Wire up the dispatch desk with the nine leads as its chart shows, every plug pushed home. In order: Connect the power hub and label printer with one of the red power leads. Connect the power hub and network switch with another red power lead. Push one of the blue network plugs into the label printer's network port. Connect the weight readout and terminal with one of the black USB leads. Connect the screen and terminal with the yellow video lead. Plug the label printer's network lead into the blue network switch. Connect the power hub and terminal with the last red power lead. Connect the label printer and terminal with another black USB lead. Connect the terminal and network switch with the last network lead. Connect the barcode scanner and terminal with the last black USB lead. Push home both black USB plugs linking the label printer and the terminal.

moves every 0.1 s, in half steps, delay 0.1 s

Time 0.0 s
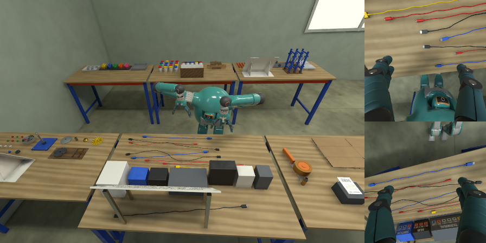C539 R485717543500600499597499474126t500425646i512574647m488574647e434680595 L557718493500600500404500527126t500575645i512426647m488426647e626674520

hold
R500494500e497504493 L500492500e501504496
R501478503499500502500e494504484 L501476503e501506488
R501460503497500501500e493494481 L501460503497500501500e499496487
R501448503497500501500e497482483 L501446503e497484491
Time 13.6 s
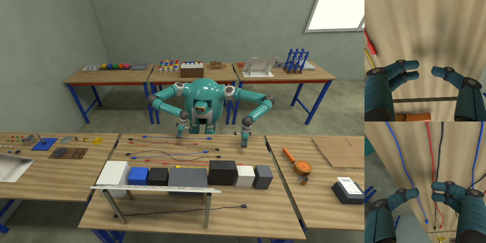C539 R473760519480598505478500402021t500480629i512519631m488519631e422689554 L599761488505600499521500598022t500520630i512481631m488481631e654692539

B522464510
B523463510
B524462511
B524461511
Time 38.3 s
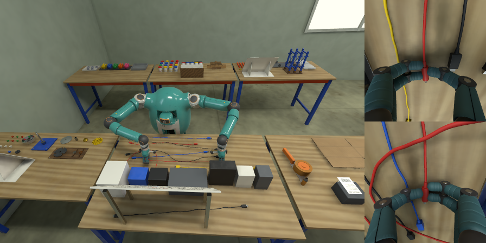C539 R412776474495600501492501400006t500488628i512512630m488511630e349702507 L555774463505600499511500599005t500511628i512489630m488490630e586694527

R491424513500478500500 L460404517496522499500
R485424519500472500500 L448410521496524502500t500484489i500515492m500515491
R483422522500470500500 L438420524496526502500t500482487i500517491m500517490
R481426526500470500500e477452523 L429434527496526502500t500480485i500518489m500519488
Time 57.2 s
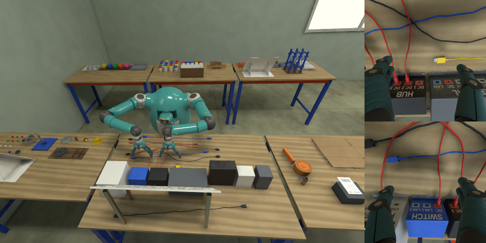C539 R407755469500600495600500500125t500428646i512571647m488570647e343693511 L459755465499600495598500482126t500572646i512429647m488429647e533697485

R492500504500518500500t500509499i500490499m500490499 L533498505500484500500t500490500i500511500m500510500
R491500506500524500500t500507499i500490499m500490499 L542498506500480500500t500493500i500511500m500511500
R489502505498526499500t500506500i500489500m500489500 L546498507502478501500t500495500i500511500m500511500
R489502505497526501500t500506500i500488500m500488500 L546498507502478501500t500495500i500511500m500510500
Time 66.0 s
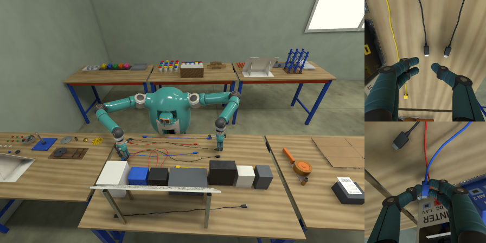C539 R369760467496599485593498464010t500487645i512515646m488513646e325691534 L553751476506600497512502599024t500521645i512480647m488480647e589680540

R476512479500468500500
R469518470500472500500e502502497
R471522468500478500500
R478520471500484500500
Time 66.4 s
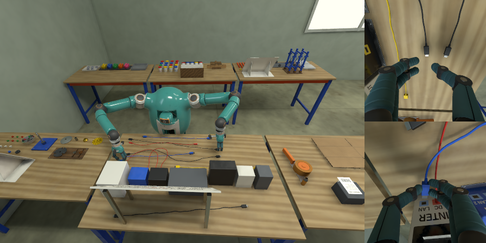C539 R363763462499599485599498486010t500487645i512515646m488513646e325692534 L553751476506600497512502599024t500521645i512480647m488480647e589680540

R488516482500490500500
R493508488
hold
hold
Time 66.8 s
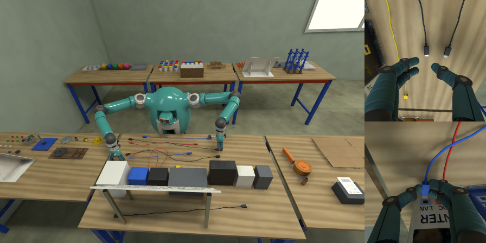C539 R361766458500599485600498492010t500487645i512515646m488513646e326693532 L553751476506600497512502599024t500521645i512480647m488480647e589680540

R500500500
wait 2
R498502496500492500500
R498502492502486501500
R499502487502486501500
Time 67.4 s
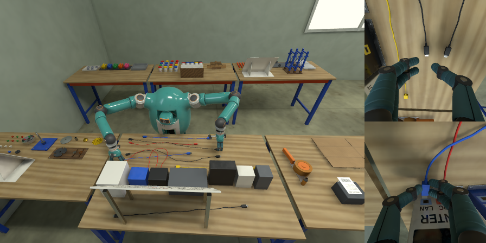C539 R360767458501599485600499496010t500487645i512515646m488513646e326694532 L553751476506600497512502599024t500521645i512480647m488480647e589680540

R498502484502488501500
R499502487
R498500492500498500500
R497500493
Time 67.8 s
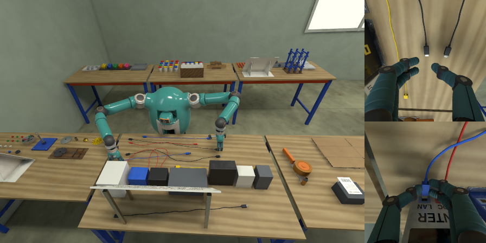C539 R360767455501599486600499503010t500487645i512515646m488513646e327695530 L553751476506600497512502599024t500521645i512480647m488480647e589680540

R499500494
R501500496
R501500496
R500500493
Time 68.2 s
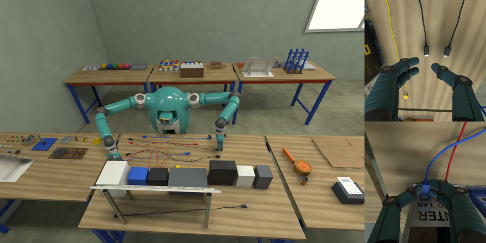C539 R360767454501599486600499503010t500487645i512515646m488513646e328695529 L553751476506600497512502599024t500521645i512480647m488480647e589680540

hold
R499500494
Rt500517492i500485494m500484493
Rt500520490i500483493m500482492
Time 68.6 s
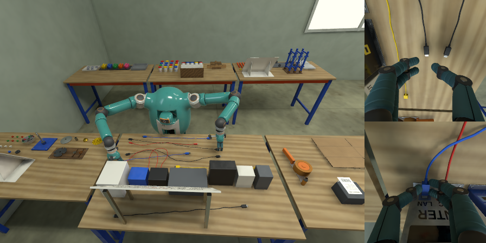C539 R360767453501599486600499503010t500487645i512515646m488513646e328695528 L553751476506600497512502599024t500521645i512480647m488480647e589680540

Rt500522489i500481492m500480491
hold
Ri500482492
Rm500481491
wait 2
R499500494
R499500490
R499500487497500501500
R497502486
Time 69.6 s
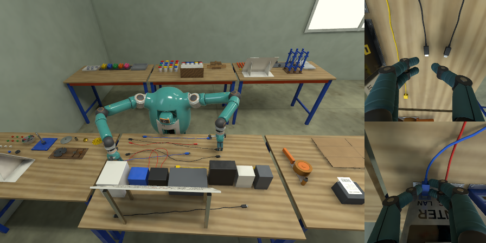C539 R360767452501599486600499503010t500487645i512514646m488513646e328696528 L553751476506600497512502599024t500521645i512480647m488480647e589680540

R499502487
R498500484
R498500482
R498500482
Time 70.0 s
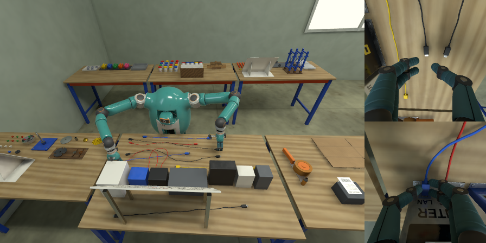C539 R360767451501599486600499503010t500487645i512515646m488513646e329696527 L553751476506600497512502599024t500521645i512480647m488480647e589680540

R498500482496502499500
R498500484
R498500484497500501500
R499500487
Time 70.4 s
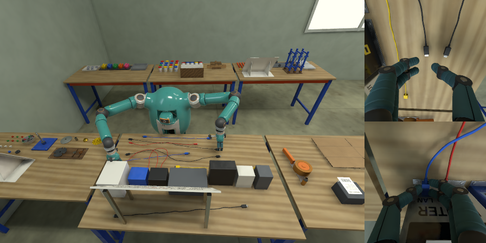C539 R360767450501599485600499502010t500487645i512515646m488513646e329696526 L553751476506600497512502599024t500521645i512480647m488480647e589680540

R500500493
R498500499
R499500502
R501500503
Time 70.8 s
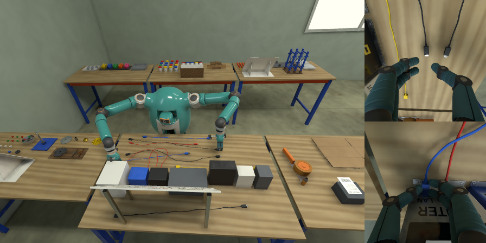C539 R360767451501599484600499503010t500487645i512514646m488513646e329696527 L553751476506600497512502599024t500521645i512480647m488480647e589680540

hold
Rt500516492i500487494m500485493
Rt500515493i500488495m500486494
hold
Rt500516493
Rt500518491i500486494m500484493
Rt500520490i500484493m500482492
Rt500523488i500482492m500480490
Rt500518491i500486494m500484493 L500502500
Rt500506497i500495498m500495498 L499516502500496500500
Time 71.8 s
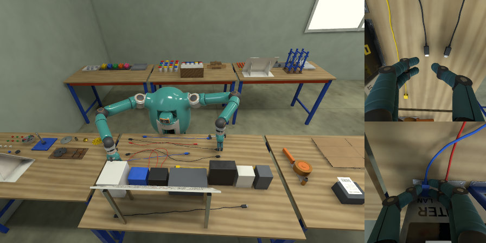C539 R360767451501599484600499503010t500486645i512514646m488513646e329696528 L553751476506600497512502599024t500521645i512480647m488480647e589680540

R500500500500502500500t500499500i500501500m500501500 L498534503500492500500
Rt500498500i500502500m500502500 L495554504500488500500
Rt500497500i500503500m500503500 L495564504500486500500
L496554502500488500500
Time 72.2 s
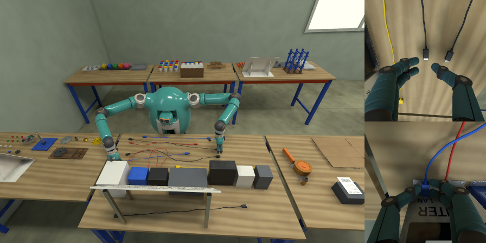C539 R360767451501599484600500502015t500483645i512517646m488515646e329696527 L552761477506600498504502600024t500521645i512480647m488480647e589684538

R501498503i500502500 L497536501499490502500e498506492
R501488506t500498500i500501500m500503500 L497522501
R500476514500502500500 L499510502498498499500
R504462541501508498500
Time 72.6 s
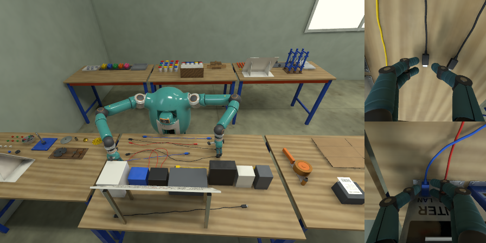C539 R360763453501599484600499500020t500481645i512518646m488518646e328694529 L552767477506600498499502600024t500521645i512480647m488480647e589685537

R509456566503518499500 L500502500
R509466566503526499500 L500500500
R509484552503530499500t500499501i500501501
R507496536503532499500
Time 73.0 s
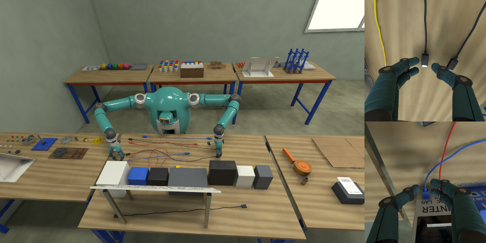C539 R362758465499599486599499484021t500480645i512518646m488519646e323689537 L552767477506600498499502600024t500521645i512480647m488480647e589685536

R506500523503534499500e499488504
R504500519506534499500
R504498519504534498500
R506498521504536498500
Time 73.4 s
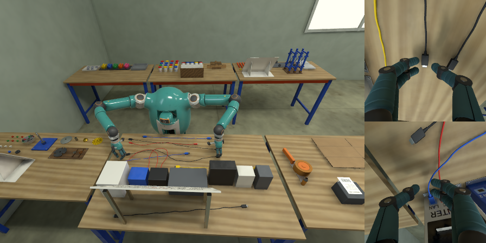C539 R363757471496599489590499456022t500480646i512519647m488519646e323687538 L552767477506600498499502600024t500521645i512480647m488480647e589685536

R504500522504536498500
R506500521504534498500
R504500522503534499500
R504500522501536498500
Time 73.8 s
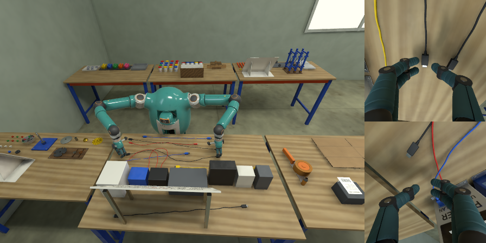C539 R364757476495600493575499434022t500480646i512519647m488519646e323687539 L552767477506600498499502600024t500521645i512480647m488480647e589685537

R504500522502536497500
R506500521502534497500
R506502521502534497500
R504502519502534497500
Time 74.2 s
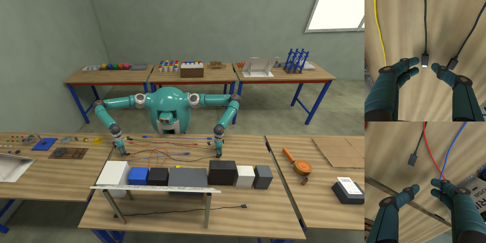C539 R365757480496600495557498418022t500480646i512519647m488519646e322687541 L552767477506600498499502600024t500521645i512480647m488480647e589685537

R502502518502536497500
R503502517502536497500
R505506518501534498500
R506516528501530498500
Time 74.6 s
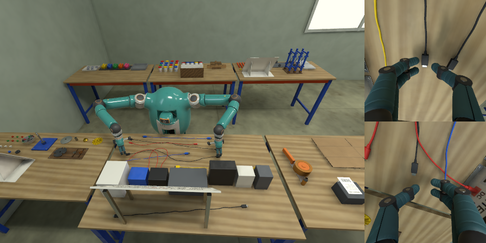C539 R366758484497600497534498406022t500480646i512519647m488519646e321686543 L552767477506600498499502600024t500521645i512480647m488480647e589685537

R506528538499526497500
R506534535499520497500
R506534528501514498500
R503526517500508500500
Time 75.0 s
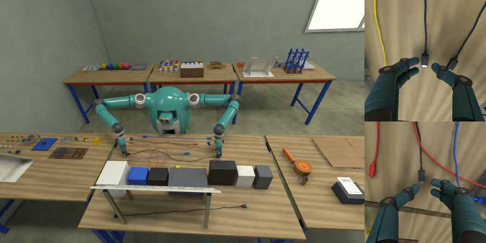C539 R367765491498600498518498402022t500480646i512519647m488519646e320687547 L552767477506600498499502600024t500521645i512480647m488480647e589685537

R504514508500504500500
R501506503
R499502502
hold
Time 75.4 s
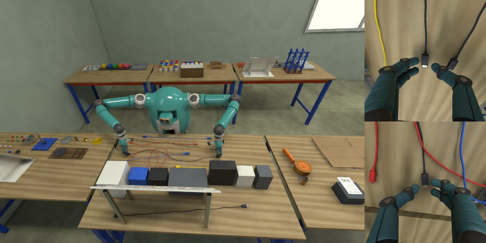C539 R367767492498600498516498401022t500480646i512519647m488519646e320688547 L552767477506600498499502600024t500521645i512480647m488480647e589685536

hold
hold
R504508501t500499500i500501500m500502501 L500508500
R506518502e504500491 L501518498
R506526502m500502500e501504491 L501526498502500501500
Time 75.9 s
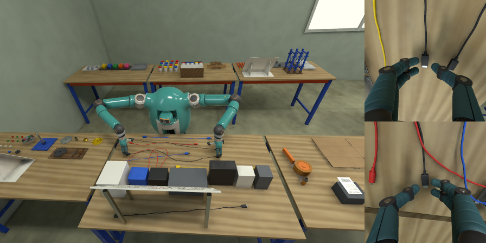C539 R368769492498600498516498401024t500479646i512520647m488520647e320688546 L552769477506600498499502600024t500521645i512480647m488480647e589686536

R507530500 L501530498
R506530502 L500530500
R503522499 L501522498
R500516500 L500516500
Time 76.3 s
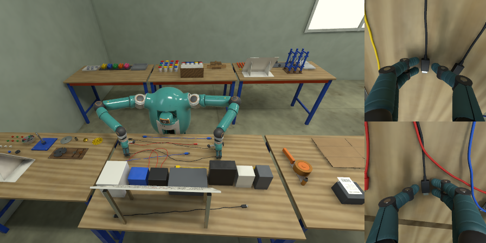C539 R369775492498600498517498401025t500479646i512520647m488521647e320691544 L552775476506600499499501600024t500521645i512480647m488480647e589688534

R500510500 L500508500
L500504500
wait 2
R501502498t500505500i500495500m500495500 L497502501t500496500i500505500m500505500
hold
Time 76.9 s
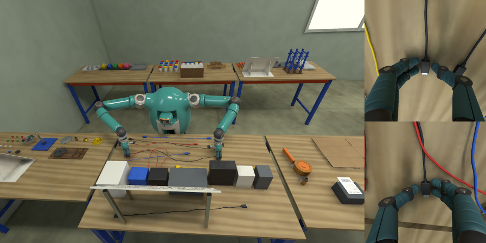C539 R369775492498600498517498401024t500479646i512520647m488521647e320691544 L552776476506600499499502600024t500521645i512480646m488480647e589689534

Rt500506500i500494500m500495500 Lt500496500m500505500
Rt500502500i500499500m500499500 Lt500496500i500504500m500504500
Rt500515494i500489496m500489496 Lt500486494i500511496m500511495
R501500498t500525487i500480491m500481492 L500500500t500472485i500522490m500522489
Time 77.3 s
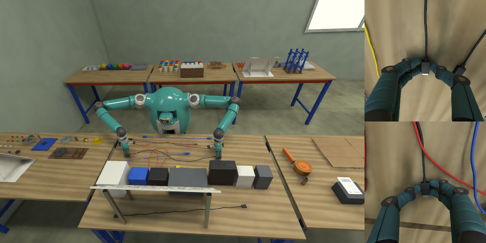C539 R369775492498600498517498401016t500483646i512516647m488516647e320692543 L552776477506600498499502600016t500517645i512484647m488485647e589689534

R501494498t500527485i500478490m500479490 L500492500t500467479i500527486m500527486
R500482500498498499500t500525487m500479491 L500478500500502500500t500470482i500525488m500524488
R503456502498494499500t500524488 L501452503500510500500m500525488
R512434503500488500500m500480491 L503428507500518500500t500470482i500526487m500526487
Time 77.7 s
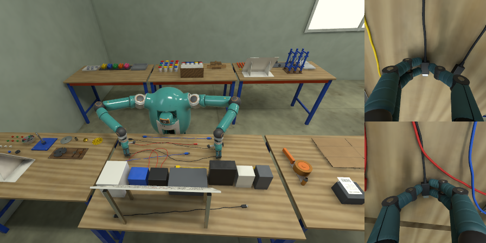C539 R370771492499600497519498402012t500486644i512515646m488515646e320689545 L552770477506600498502501600011t500514644i512486646m488486646e589687536

R520420506500482500500 L506414509500526500500t500469482i500527487
R526418508503476499500 L509414511500534500500
R533420508503472499500i500479491 L512418515500536500500
R538428508500472500500t500523488 L511428517500536500500
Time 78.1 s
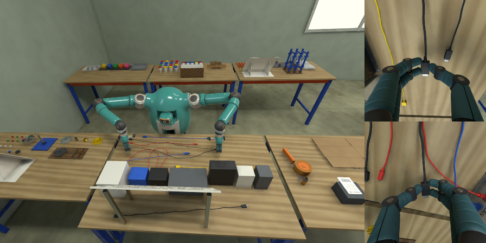C539 R374755494499600497532498405012t500486644i512515646m488515646e321684545 L553754479505600497522502598011t500514644i512486646m488486646e590679544

R534446511500472500500 L510450514500536500500
R528464509502472501500 L508470510503536499500
R523476506502470501500e510486485 L504480508503536499500
R524480504500470500500e508488488 L506480506500536500500
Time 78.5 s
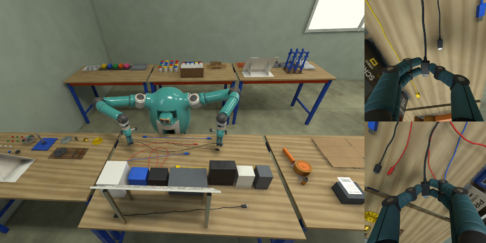C539 R382744496499600497554498416012t500486644i512515646m488515646e323681543 L555744482504600496551501586011t500514644i512486646m488486646e590675549

R524480507501470498500 L508480510500536500500t500470482
R526480508501470498500 L508480510500536500500
R529482507500470500500 L508482510500538500500
R531482508500470500500 L508482510500538500500
